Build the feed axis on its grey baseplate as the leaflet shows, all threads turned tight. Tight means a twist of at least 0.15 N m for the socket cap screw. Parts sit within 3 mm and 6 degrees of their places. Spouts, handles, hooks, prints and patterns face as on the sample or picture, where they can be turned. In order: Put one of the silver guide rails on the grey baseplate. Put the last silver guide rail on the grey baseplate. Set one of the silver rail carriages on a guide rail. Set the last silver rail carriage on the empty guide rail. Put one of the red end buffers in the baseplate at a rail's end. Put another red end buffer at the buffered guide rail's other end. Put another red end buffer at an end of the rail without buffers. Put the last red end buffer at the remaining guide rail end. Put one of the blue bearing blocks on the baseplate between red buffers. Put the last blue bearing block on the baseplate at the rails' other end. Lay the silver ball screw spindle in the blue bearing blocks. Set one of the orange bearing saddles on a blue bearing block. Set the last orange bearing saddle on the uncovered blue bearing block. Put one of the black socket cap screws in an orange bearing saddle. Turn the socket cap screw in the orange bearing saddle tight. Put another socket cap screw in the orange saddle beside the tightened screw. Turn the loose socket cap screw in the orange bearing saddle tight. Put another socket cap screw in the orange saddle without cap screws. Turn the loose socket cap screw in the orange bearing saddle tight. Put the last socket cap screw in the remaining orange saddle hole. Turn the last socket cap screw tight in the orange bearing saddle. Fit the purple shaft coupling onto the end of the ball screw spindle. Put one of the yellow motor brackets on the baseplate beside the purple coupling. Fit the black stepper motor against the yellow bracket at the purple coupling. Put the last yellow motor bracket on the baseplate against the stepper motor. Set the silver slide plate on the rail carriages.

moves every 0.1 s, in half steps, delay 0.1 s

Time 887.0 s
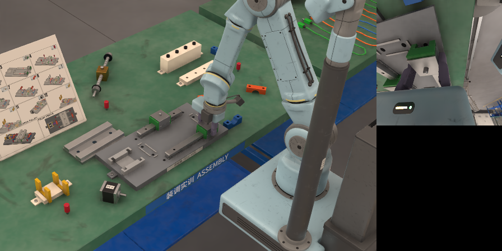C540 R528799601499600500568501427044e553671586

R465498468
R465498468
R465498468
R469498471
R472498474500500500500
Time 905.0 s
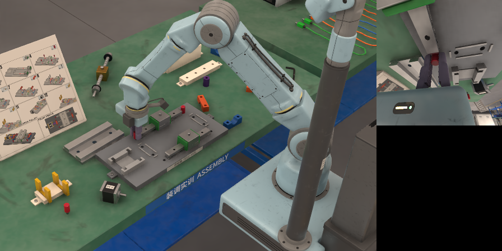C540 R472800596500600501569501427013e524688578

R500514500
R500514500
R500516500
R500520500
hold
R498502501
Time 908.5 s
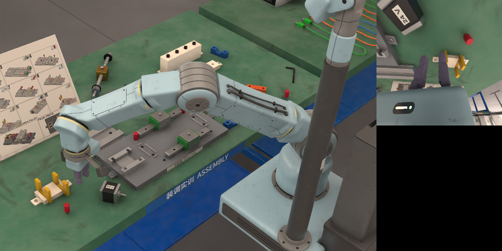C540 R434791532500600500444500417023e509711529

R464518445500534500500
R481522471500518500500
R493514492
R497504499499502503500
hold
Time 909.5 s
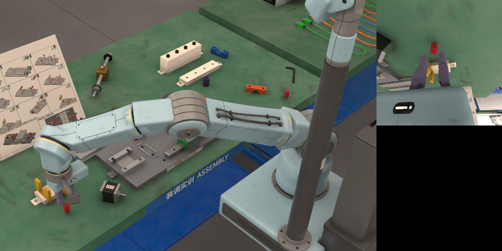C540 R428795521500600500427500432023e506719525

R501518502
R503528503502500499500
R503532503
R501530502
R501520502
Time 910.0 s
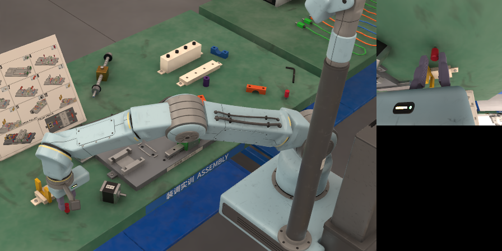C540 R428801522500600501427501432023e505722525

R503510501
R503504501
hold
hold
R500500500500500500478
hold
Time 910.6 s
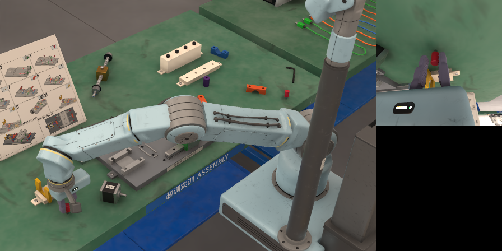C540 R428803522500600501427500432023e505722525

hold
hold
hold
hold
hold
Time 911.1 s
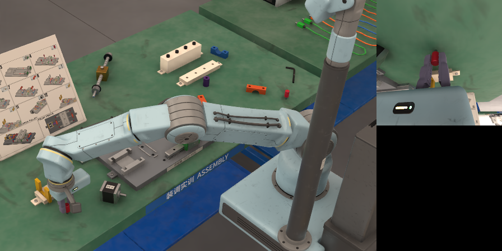C540 R428803522500600501427500432014e505722525

hold
R503492501
R506482506500506500500
R524458521500518500500
R547438537500532500500e540426493
R570434556500548500500
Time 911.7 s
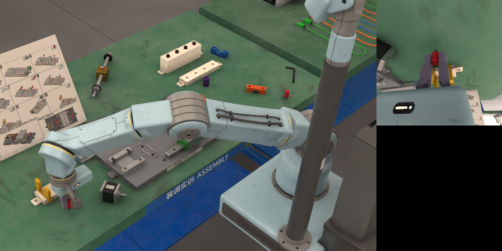C540 R431799525500600501423500437013e507717525

R586446570500560500500
R595466577500564500500
R597486578499566498500
R598498580499568498500
R596500581501568497500e540460499
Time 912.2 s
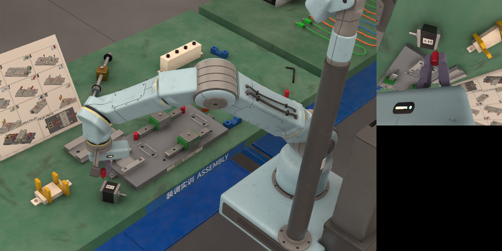C540 R453787543500600500401500486013e523695525

R595500579502568499500e536466500
R595502579500568500500e530470507
R595508579500566500500
R589518573499562498500
R577534562499554498500
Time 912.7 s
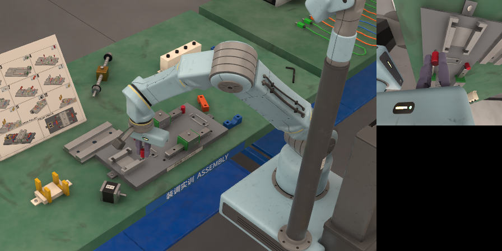C540 R482788568500600501416499554013e532684528

R554546547502538499500
R529540524502520499500
R511522507500508500500
R503510501
hold
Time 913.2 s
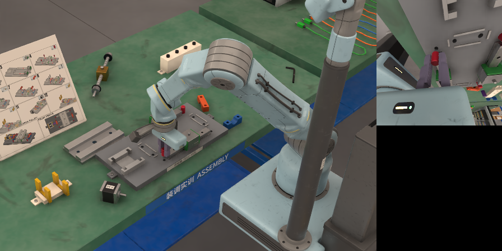C540 R492796576500600501432499573013e528686531

hold
hold
R500502500
R501506502
R501510502502498499500
R500510500
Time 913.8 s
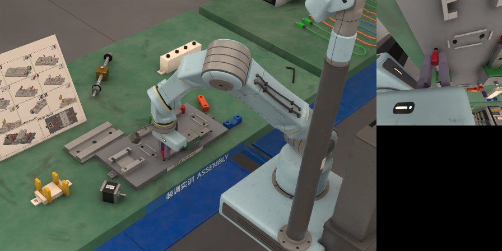C540 R493797576500600501432499573013e528687531

R500510500
R501510502
R500510500
R500510500
R500512500
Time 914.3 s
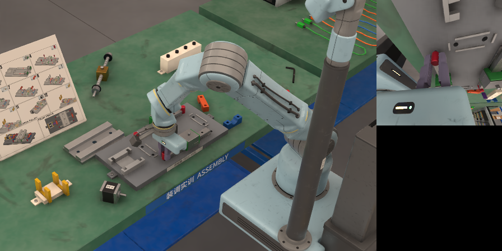C540 R493800576500600502431499572013e526688531

R500512500
R500512500
R500512500
R498516501
R498520501
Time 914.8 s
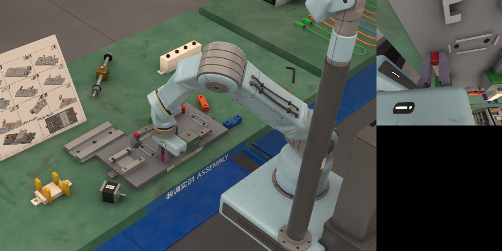C540 R493801576500600501431499572013e525689531

R498500501500500500500
hold
hold
R500502500
hold
hold
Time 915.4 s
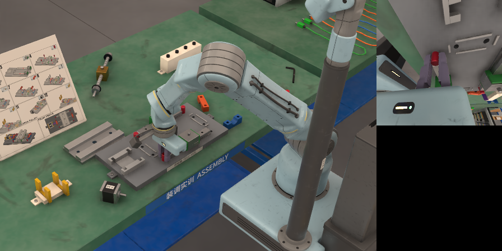C540 R493801577500600501431499572013e525689532

R500502500500500500510
R500502500500500500509
hold
hold
hold
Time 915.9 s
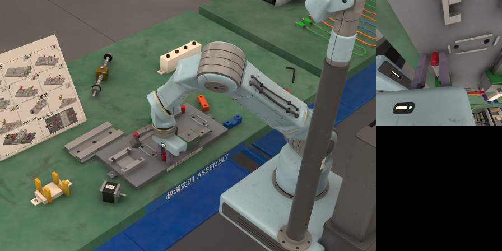C540 R493801577500600501431499572023e525689532

hold
R498500501
R497498503
R499486503
R503468503
R515448512
R530438526
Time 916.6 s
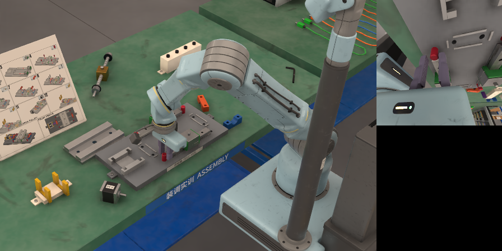C540 R493795578500600501431499572023e529685532

R556448546
R577466562
R588484575
R593496578
R593500578
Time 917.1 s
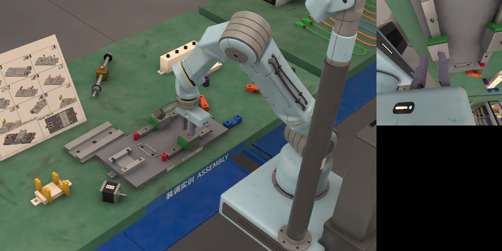C540 R512786593500600501431499572023e538676542

R591500574
R592500576e515488569
R590500577e514492569
R593500578e517494574
R595500579
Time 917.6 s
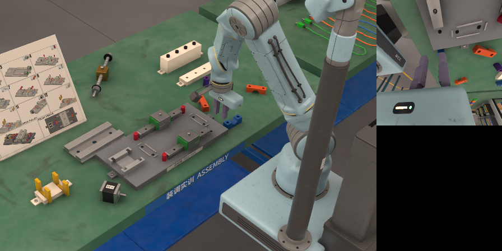C540 R540786617500600501431500572023e545670566

R592500576
R590500577
R590500577
R593500578500502500500
R593500578
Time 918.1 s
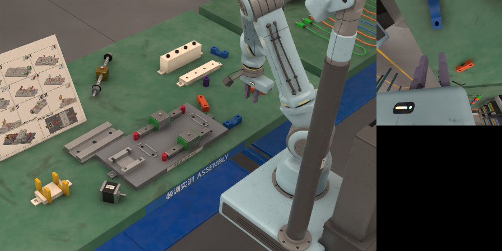C540 R563786636501600501431500572023e551671583

R593500578
R593502578
R592508576
R581522567e525536578
R566534555
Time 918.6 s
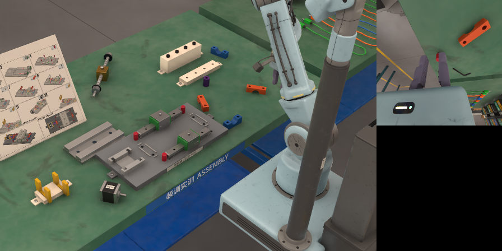C540 R590789659500600500432500573023e561679610

R540534535
R520522514
R506510504
R501504502
hold
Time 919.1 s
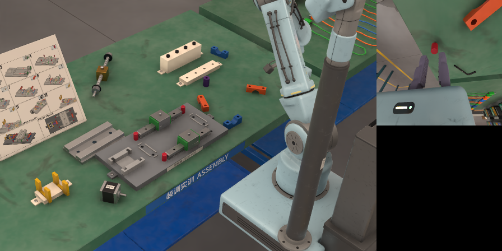C540 R596794664500600500432500573023e563683618

hold
R500502500
R500506500
R500518500
R502528499
R502532499
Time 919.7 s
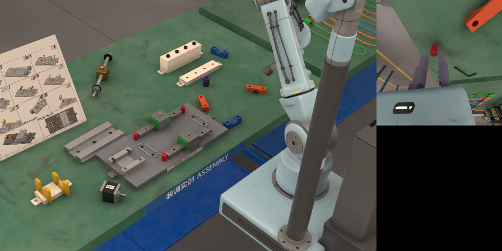C540 R596798664500600500432500573023e564685620

R502530499
R501520497
R503510497
hold
R500502500
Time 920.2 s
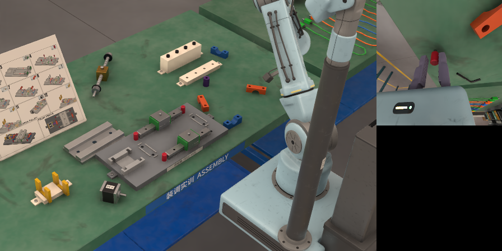C540 R597803664500600500432500573023e565687623

R500500500500500500477
R500500500
hold
hold
hold
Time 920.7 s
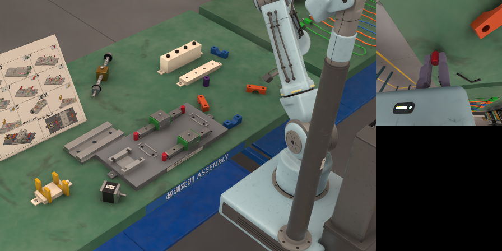C540 R597803664500600500432500573014e565687623

hold
hold
hold
R497492499
R492480494
R474460479
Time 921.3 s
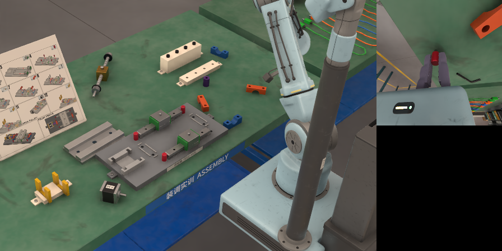C540 R596802664500600500432500573013e564687623

R451446464
R426446445
R411460432
R402478426
R402494426e457482420
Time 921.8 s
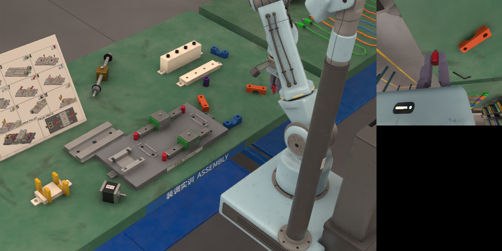C540 R581790652501600501432500573013e557676603

R400500425e456488422
R402502426
R404500425
R402500424
R402502426
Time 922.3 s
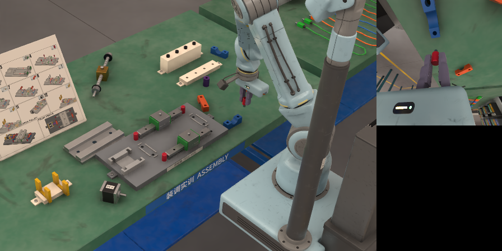C540 R554789631501600501432500573013e547672581

R405506429
R420518439
R439532451
R466532476e467522490
R487524492
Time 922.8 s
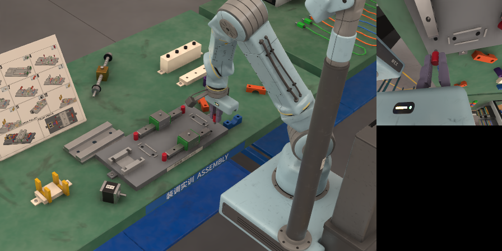C540 R530793613501600501432500573013e538675565

R497512499
R501504502
hold
R500500500
hold
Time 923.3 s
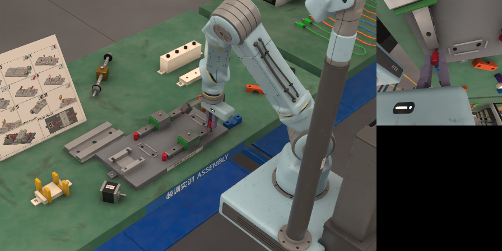C540 R529796612500600501432500573013e534677566

R501504502
R501508502
R501510502
R502510499
R500510500
R500508500
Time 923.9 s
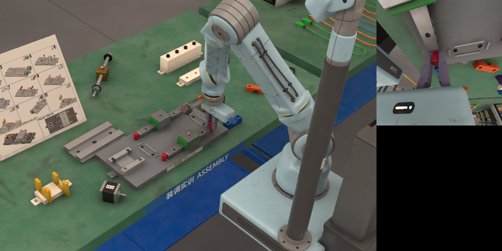C540 R529798612500600501432500573013e533678567

R500510500
R500510500
R500512500
R498512501
R498510501
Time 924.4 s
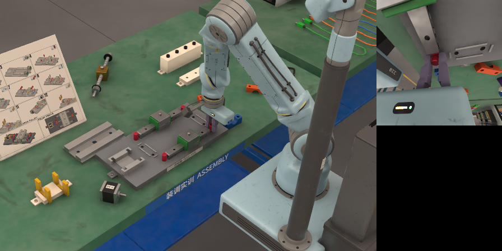C540 R529801612500600501432500573013e532680569

R498512501
R498516501
R498500501
hold
R500500500500500500500
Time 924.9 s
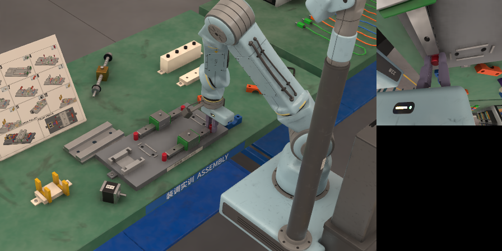C540 R529801612501600501432500573013e532680569

hold
hold
hold
R500502500500500500510
R500502500500500500509
hold
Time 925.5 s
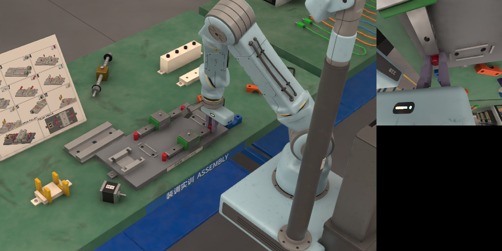C540 R529801612501600501432500573018e532680569

hold
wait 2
R498498501
R497496503
R499480503
R506464506500500500505
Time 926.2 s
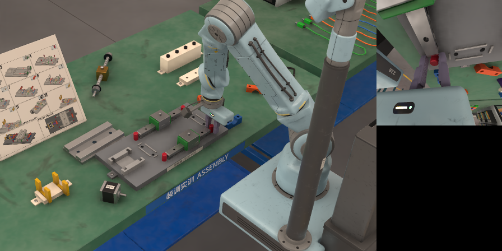C540 R529800612501600501432500573022e533679568

R526462521500502500500
R545472539500504500500
R565490554500504500500
R573504557500504500500
R556516544500504500500
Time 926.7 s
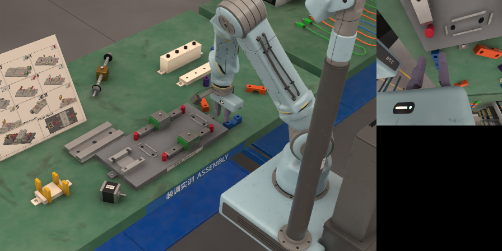C540 R538793620501600501433500574027e539675573

R532522525
R511516509
hold
hold
hold
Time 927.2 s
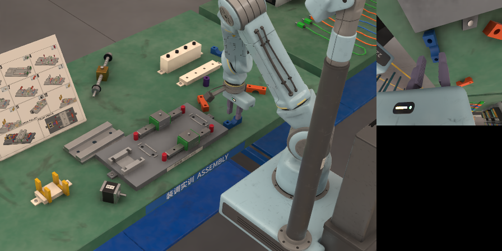C540 R546797626501600500434500575027e540677582

R500504500
R500508500
R500518500
R500526500500502500500
R500530500
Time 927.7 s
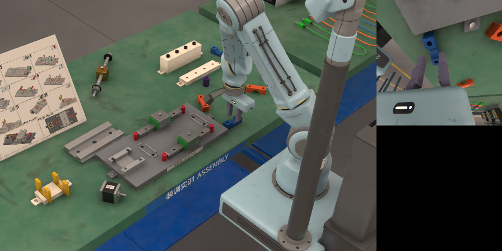C540 R546801626501600500435500576027e539679586

R502528499
R501520497
R501510497
hold
R500502500
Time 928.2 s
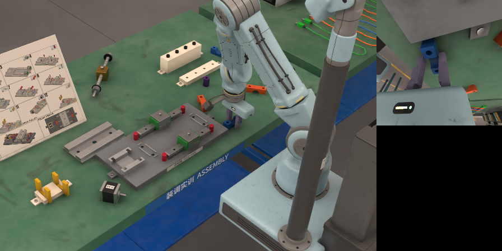C540 R547805626501600500435500576027e538681590

hold
R500500500502500499473
hold
R500500500
hold
hold
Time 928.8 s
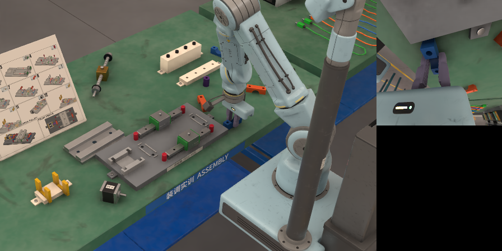C540 R547805626501600501435500576020e538681590

hold
hold
hold
R500494500
R497484499500496500500
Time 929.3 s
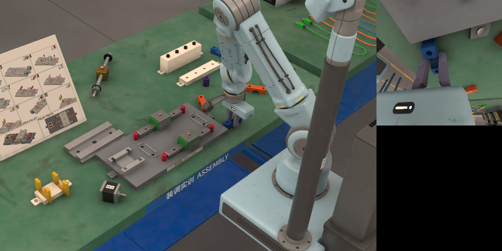C540 R547805626501600501435500576019e538681589

R489464498500484500500
R480448496500468500500
R471448495500452500500
R465456495500440500500
R460474495500434500500
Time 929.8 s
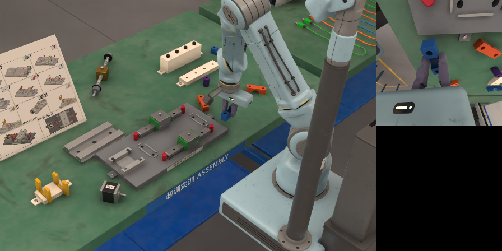C540 R540793625500600501413500549019e543674579

R458490494500430500500
R458498494500432500500e499500498
R458498494500430500500
R458500494500430500500
R460500495500432500500
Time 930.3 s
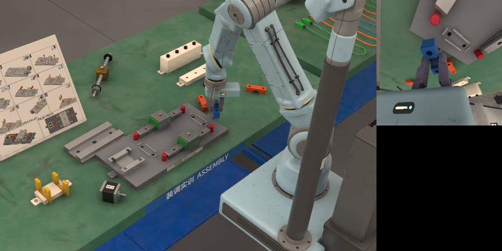C540 R530792623500600501400500490019e544673578

R459500493501432502500
R461504492501436502500
R469516496500446500500
R475528496500460500500
R487530498500476500500
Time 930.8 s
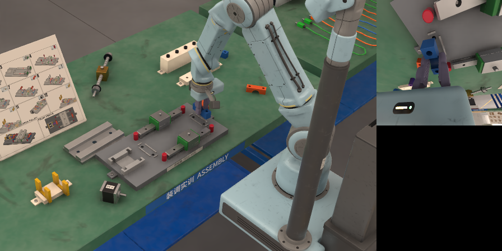C540 R519795621499600500424500435019e543675583

R496522499
R499510498
R500502500500500500500
R500500500
hold
hold
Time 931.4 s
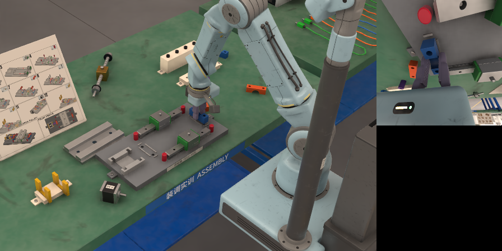C540 R519798621499600500427500431019e541677585

R503504501
R501508502
R501508502
R500508500
R500510500
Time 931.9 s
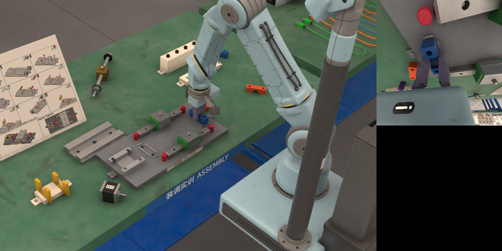C540 R519800622499600500427500432019e540678586

R500508500
R500504500
hold
hold
R500500500
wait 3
R500500500500500500510
R500500500500500500508
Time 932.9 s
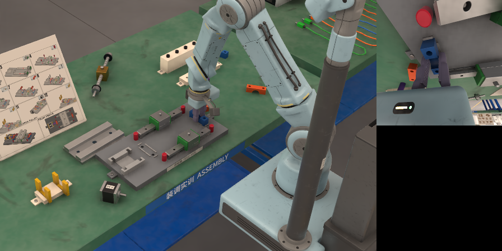C540 R519801622499600500427500432019e540678586

hold
hold
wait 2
R497500499
R497498497
R497486499
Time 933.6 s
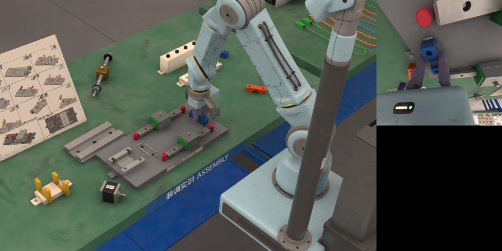C540 R518801621499600500427500432027e540678586

R501470504
R504458518
R507454538500498500500
R514466571500496500500
R521482598500494500500
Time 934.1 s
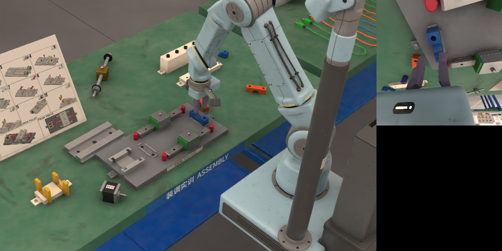C540 R519792625499600500427500431027e544675584

R525496610500494500500
R525500614500494500500
R525500616500494500500
R526500618500494500500
R525500616500494500500
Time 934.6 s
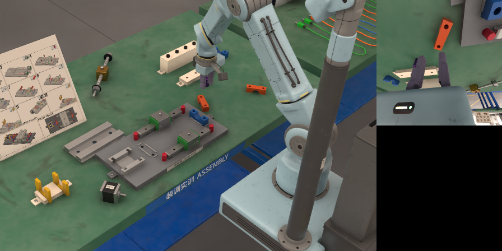C540 R526790659500600500432499427027e547683606

R525500614502494499500
R525500616502494499500e507548568
R526500618501494502500e510556571
R526500618501494502500
R525500614502494499500
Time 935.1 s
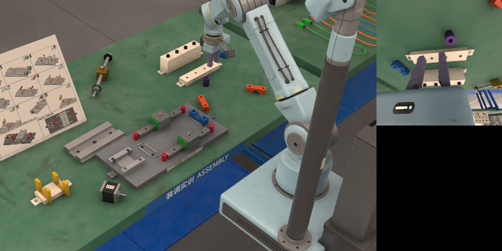C540 R532790688500600500436500423027e549694621

R524500610502494499500
R521502603500494500500
R521510590
R517524579503496501500
R511530562503496501500
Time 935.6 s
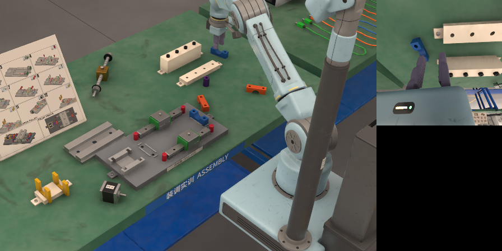C540 R539792719500600500440500420027e557720644

R507526538
R504520518
R500508506
hold
hold
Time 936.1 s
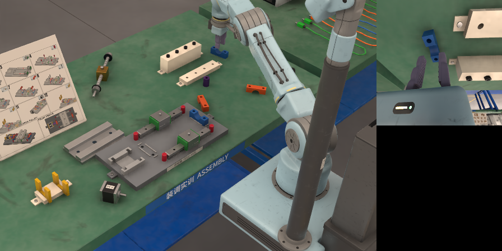C540 R541797727499600500442500419027e559729648

hold
R500502500
R500508500
R500520500
R501528502
R501532502
